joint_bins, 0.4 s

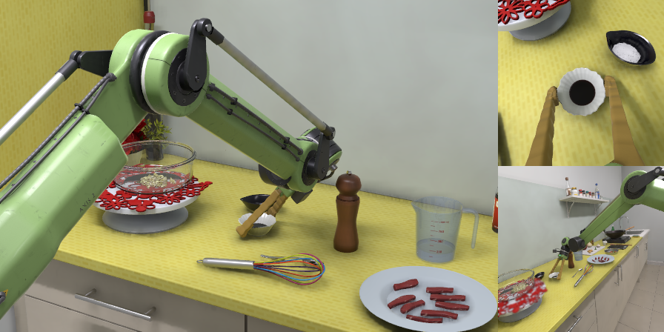R joints 4 62 123 38 87 92, 994 86 903, 9 61 -79, 99 -14 0, 87. Torso joints 303. Camera -454 -716 1631, 82 46 -34, 49 -87 0

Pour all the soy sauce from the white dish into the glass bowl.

127 118 118 128 129 127 175 128
